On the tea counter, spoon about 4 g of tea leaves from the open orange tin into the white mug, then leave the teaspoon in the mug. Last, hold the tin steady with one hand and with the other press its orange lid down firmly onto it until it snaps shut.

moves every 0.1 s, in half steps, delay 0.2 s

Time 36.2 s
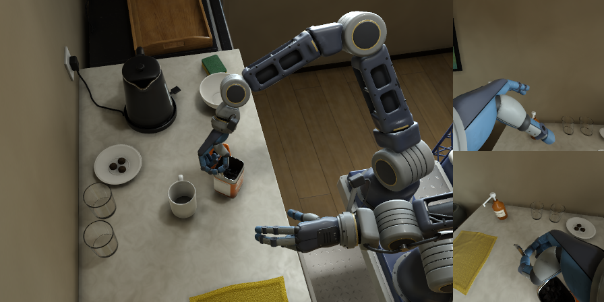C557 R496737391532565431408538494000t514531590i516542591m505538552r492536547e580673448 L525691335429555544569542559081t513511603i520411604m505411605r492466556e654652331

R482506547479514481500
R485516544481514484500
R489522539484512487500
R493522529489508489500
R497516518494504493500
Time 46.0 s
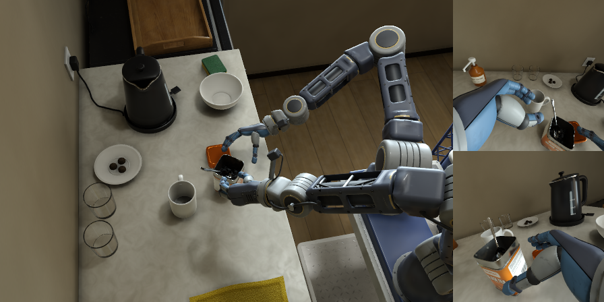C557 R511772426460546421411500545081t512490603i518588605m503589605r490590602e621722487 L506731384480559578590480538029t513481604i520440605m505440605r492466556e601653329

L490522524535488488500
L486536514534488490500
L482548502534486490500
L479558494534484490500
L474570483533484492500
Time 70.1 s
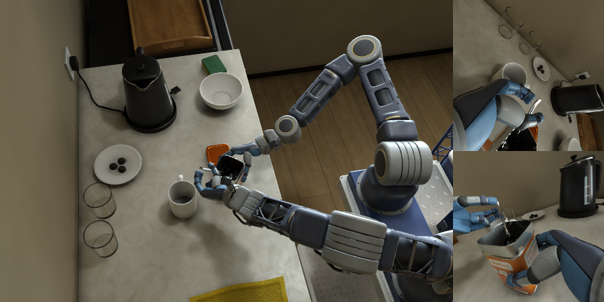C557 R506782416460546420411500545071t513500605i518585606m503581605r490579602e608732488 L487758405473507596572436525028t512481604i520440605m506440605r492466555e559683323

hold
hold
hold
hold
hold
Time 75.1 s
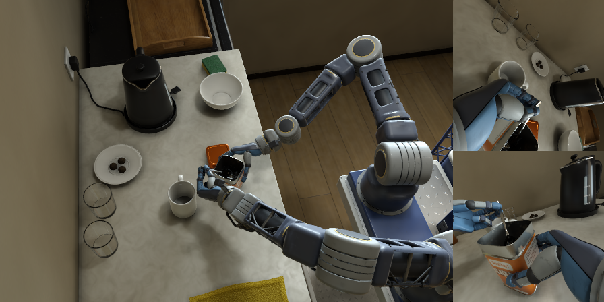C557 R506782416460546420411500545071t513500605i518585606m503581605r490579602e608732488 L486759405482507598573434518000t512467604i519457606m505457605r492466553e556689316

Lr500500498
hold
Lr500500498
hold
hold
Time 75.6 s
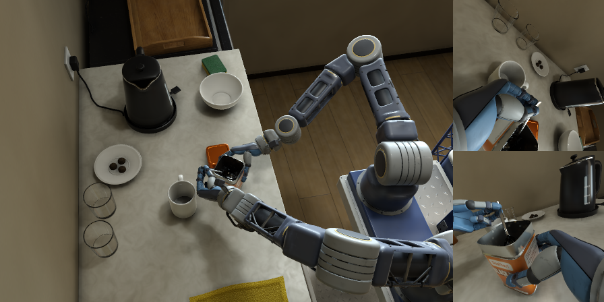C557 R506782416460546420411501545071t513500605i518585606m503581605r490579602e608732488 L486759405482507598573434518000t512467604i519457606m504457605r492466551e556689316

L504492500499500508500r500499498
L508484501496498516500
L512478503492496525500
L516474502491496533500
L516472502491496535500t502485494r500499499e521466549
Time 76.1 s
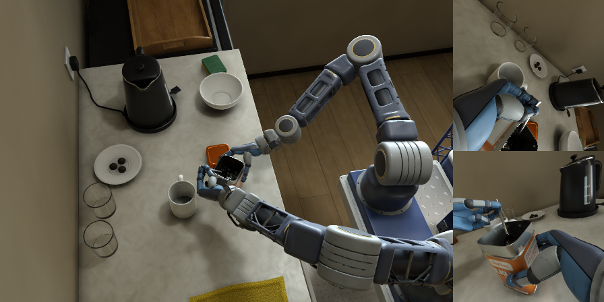C557 R506782416460546420411501545071t513500605i518585606m503581605r490579602e608732488 L487758405481507598576438520000t512467604i519457606m504457605r492465548e557687318

L516474502491494535500
L518480503490494537500
L518488503491494535500
L516500504492496527500
L512514503495498517500
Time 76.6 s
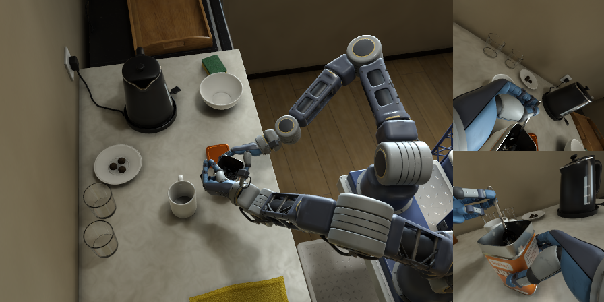C557 R506782416460546420411501545071t513500605i518585606m503581605r490579602e608732488 L490752406474509596590466527000t512467604i519457606m504457605r492464547e562679330

L506524500
L503528499
L503528499503500493500
L504528500504500484500
L508522501507500477500t500485494i498511496
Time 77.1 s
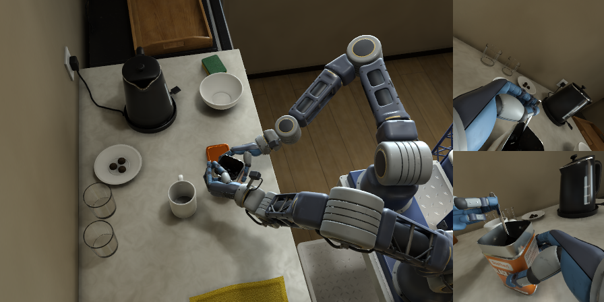C557 R506782416460546420411501545071t513500605i518585606m503581605r490579602e608731488 L492756407471508595593480530000t512466604i519456606m504458605r492464547e559683334

L512518503510500469500
L512510503511500466500
L508504501512500464500
Rr500497500 L499500497512500464500
L491500494512500464500
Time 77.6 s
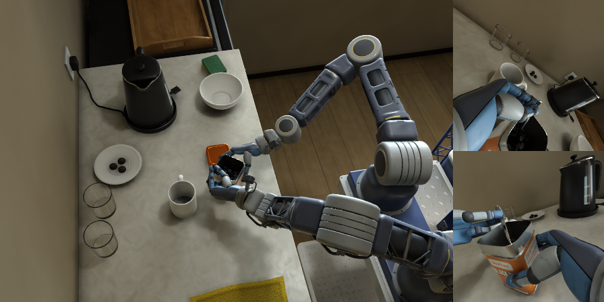C557 R506782416460546420411501545071t513500605i518585606m503581605r490579602e608732488 L494761407473508596586458528000t512466604i519457606m504457605r492464547e558684331

L485500494511500466500
L480498492511500466500i499508497m500508496
L476496490512500464500
L475496488512500464500
L475494488511500466500
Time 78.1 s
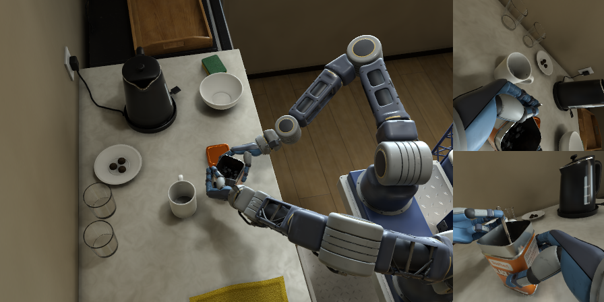C557 R506781416460546420411500545071t513500605i518585606m503581605r490579602e608732488 L491762406475506597567430522000t510467604i519458605m504456605r492464547e557686321

L476490490511500466500
L480484492512500470500
L482478491510500474500
L488470493507500481500
L493466497504500489500
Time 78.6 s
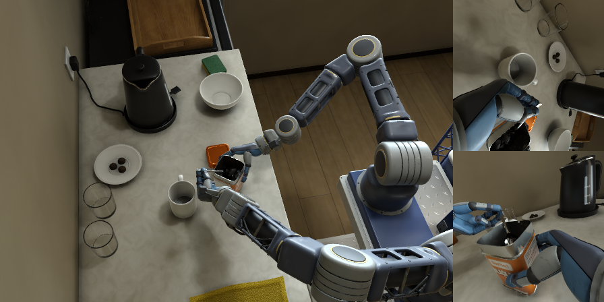C557 R506782415460546420411500545071t513499605i518585606m503581605r490579602e608732488 L484760404476504597542410514000t510467604i520459605m504456605r492464547e554695309

L496464499
L498466499
L500470500t504485494i498506497
L501476498
L503486499
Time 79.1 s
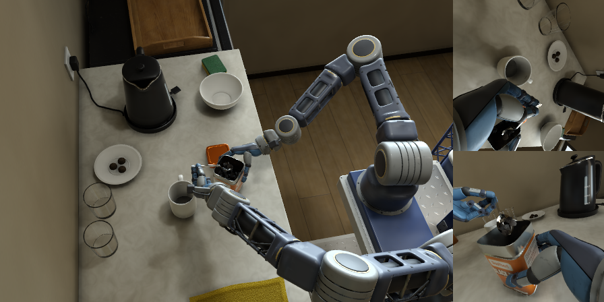C557 R506782416460546420411500545071t513499605i518585606m503581605r490579602e608732488 L482752403477503597532406511000t510467604i520459605m504456606r492464547e555695307

hold
hold
hold
hold
hold
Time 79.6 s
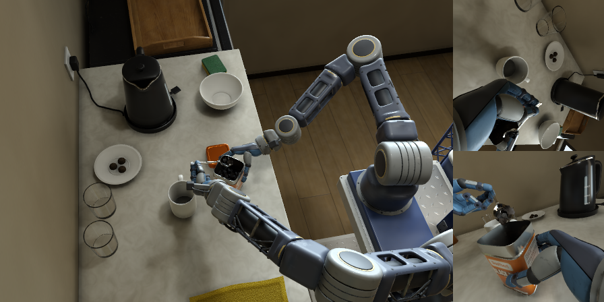C557 R506782416460546420411500545071t513499605i518585606m503581605r490579602e608732488 L481749403477503597533406511000t511467604i520458605m504456606r492464547e556693307

hold
hold
hold
Li498508497m500509495
hold
hold
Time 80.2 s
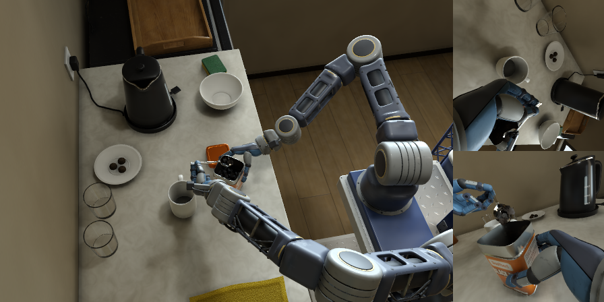C557 R506782416460546420411500545071t513499605i518585606m503581605r490579602e608732488 L481749403477503597533406511000t511467604i520458605m504456606r492464547e556693307

hold
hold
hold
hold
hold
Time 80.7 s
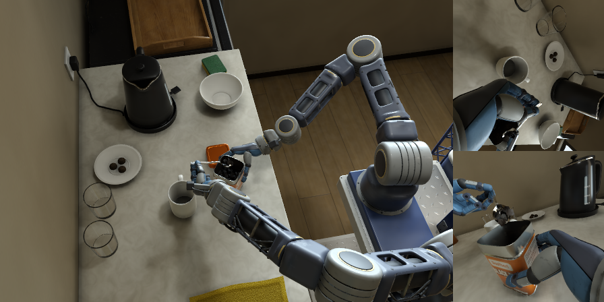C557 R506782416460546420411500545071t513499605i518585606m503581605r490579602e608732488 L481749403477503597533406511000t511467604i520458605m504456605r492464547e556693307

hold
hold
hold
hold
hold
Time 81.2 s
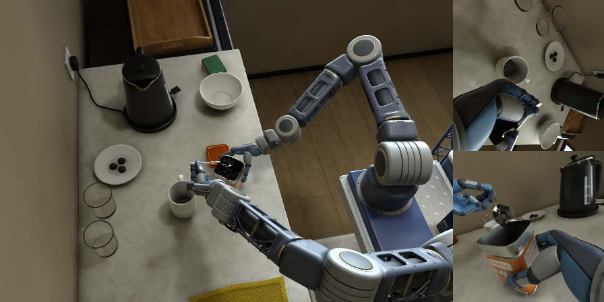C557 R506782416460546420411500545071t513499605i518585606m503581605r490579602e608732488 L481749403477503597533406511000t511467604i520458605m504456605r492464547e556693307

hold
hold
hold
hold
hold
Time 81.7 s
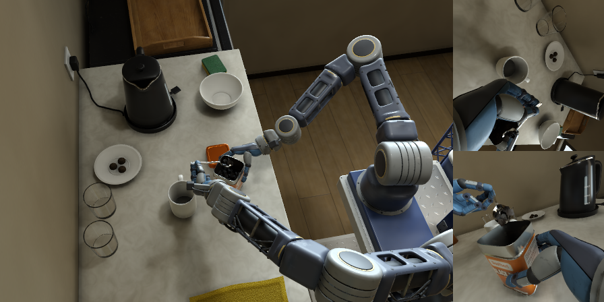C557 R506782416460546420411500545071t513499605i518585606m503581605r490579602e608732488 L481749403477503597533406511000t511467604i520458605m504456605r492464547e556693307

hold
hold
hold
hold
hold
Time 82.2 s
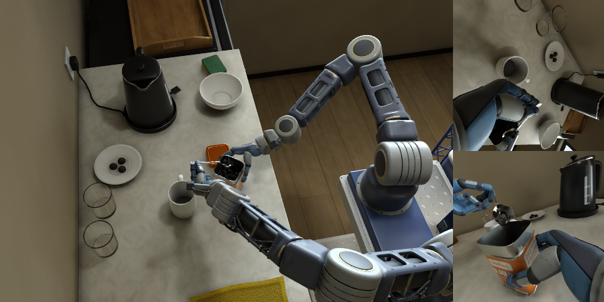C557 R506782416460546420411500545071t513499605i518585606m503581605r490579602e608732488 L481749403477503597533406511000t511467604i520458605m504456605r492464547e556693307

hold
Lt504485494i497508496
hold
hold
hold
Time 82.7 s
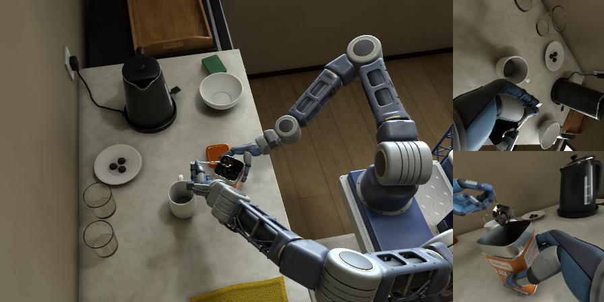C557 R506782416460546420411500545071t513499605i518585606m503581605r490579602e608732488 L481749403477503597533406511000t511467604i520458605m504456605r492464547e556693307

hold
hold
hold
hold
hold
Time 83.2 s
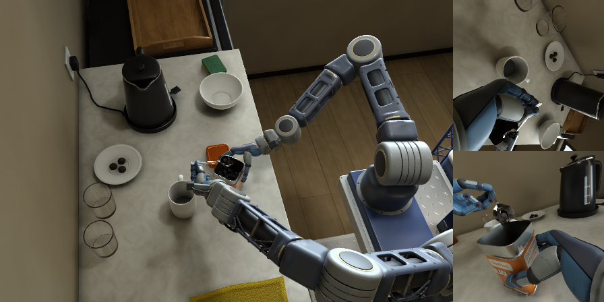C557 R506782416460546420411500545071t513499605i518585606m503581605r490579602e608732488 L481749403477503597533406511000t511467604i519458605m504457605r492464547e556693307

hold
hold
hold
hold
hold
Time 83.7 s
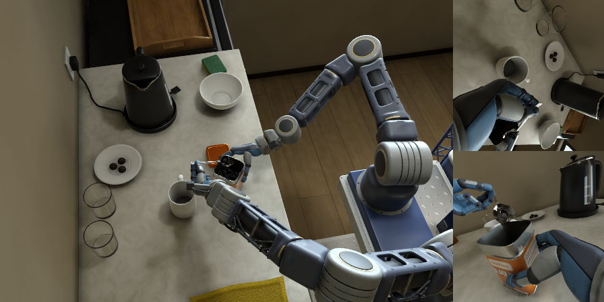C557 R506782416460546420411500545071t513499605i518585606m503581605r490579602e608732488 L481749403477503597533406511000t511467604i519458605m504457605r492464547e556693307

hold
hold
hold
Li498508497m500510494
hold
hold
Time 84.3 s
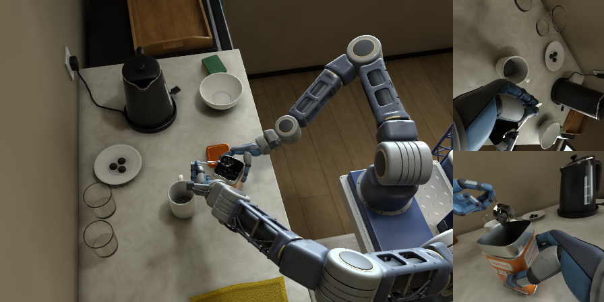C557 R506782416460546420411500545071t513499605i518585606m503581605r490579602e608732488 L481749403477503597533406511000t511467604i519458605m504457605r492464547e556693307

hold
hold
hold
hold
hold
